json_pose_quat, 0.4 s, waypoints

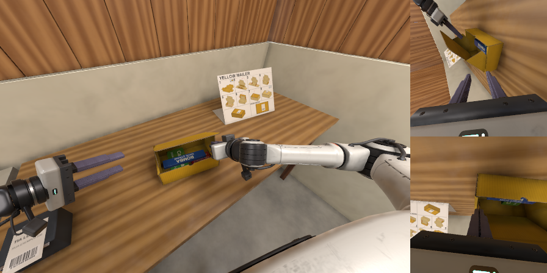R 523 -202 125, 78 5 -62, -3 100 4, 2. L 498 153 184, 53 -74 -42, -16 40 -90, 46. Base. Head -19 43. Camera 148 -27 552, 69 -24 -68, -33 -94 0
{"right": {"position": [0.523, -0.202, 0.125], "rotation": [0.434, -0.003, 0.900, 0.024], "gripper": 0.002}, "left": {"position": [0.498, 0.153, 0.184], "rotation": [0.192, -0.216, 0.814, -0.504], "gripper": 0.046}, "base": [0.000, 0.000, 0.000], "head": [-0.335, 0.747]}

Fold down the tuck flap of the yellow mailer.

{"right": {"position": [0.523, -0.203, 0.120], "rotation": [0.423, -0.004, 0.906, 0.025], "gripper": 0.000}, "left": {"position": [0.485, 0.096, 0.193], "rotation": [-0.027, -0.250, 0.732, -0.633]}}
